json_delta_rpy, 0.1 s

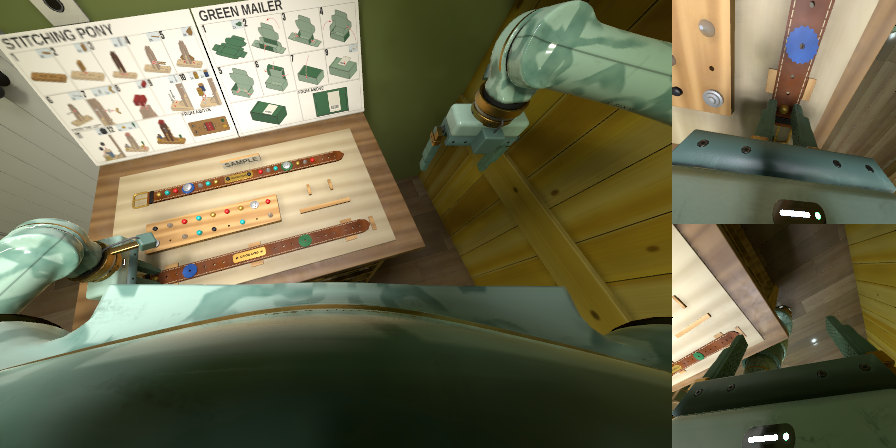R 409 -240 1028, -1 0 -100, 0 -100 0, 110. L 202 421 879, -1 0 -100, -96 -28 1, 22. Base. Camera 109 0 1398, 40 0 -92, 0 -100 0

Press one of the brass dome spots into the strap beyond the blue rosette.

{"left": {"position": {"x": -0.6, "y": 0.1, "z": 1.5}}}
